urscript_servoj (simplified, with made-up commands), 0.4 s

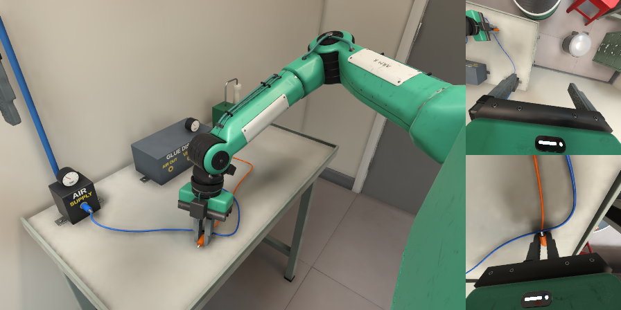R joints 96 39 -116 113 93 -56 -33, 501 -120 14, -5 22 -97, -97 -23 0, 13. L joints 128 33 -106 89 -59 97 -127, 584 171 391, 0 0 -100, 0 100 0, 110. Torso joints 556. Base. Camera 202 221 544, 46 -69 -56, -83 -56 3
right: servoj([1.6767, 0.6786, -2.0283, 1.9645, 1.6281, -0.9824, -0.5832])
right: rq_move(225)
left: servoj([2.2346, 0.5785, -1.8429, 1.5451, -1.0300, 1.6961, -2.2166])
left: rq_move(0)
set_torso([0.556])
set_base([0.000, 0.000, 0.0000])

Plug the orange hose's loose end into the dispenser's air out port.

right: servoj([1.6970, 0.6887, -2.0144, 1.9773, 1.6420, -1.0000, -0.5516])
right: rq_move(255)
set_base([0.000, 0.000, -0.0003])
